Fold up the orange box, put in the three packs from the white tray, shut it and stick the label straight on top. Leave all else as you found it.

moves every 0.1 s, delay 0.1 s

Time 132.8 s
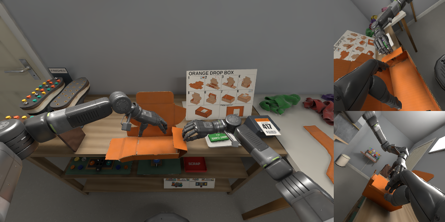C542 R523633343432573494427432493007t515535625i521558625m504557626r488558621l473560609e598609279 L482622345500600501403501476096t515512623i521394624m504393626r487393622l473399604e393571298 E500542

L494463503502479497500
L494462502502479497500
L494462502502479497500
L494462502502479497500
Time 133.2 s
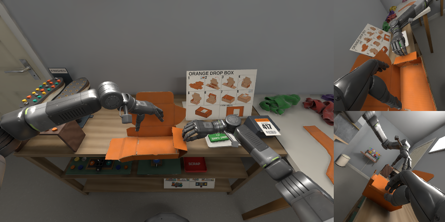C542 R523633343432573494427432493007t515535625i521558625m504557626r488558621l473560609e598609279 L479608347504600505414505450096t515512623i521394624m504393626r487393622l473399604e389565295 E500542

L494462503502479497500
L493463503502479497500
L494463503502479497500e498480500
L497467510502480496500e503482504
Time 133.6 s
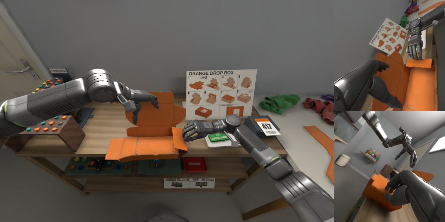C542 R523633343432573494427432493007t515535625i521558625m504557626r488558621l473560609e598609279 L477593348506599509432511427096t515512623i521394624m504393626r487393622l473399604e387559294 E500542

L500471522504480496500e511487510
R500499499 L505483541506482496500e518497516
L508496558508485496500
L506515562506490497500
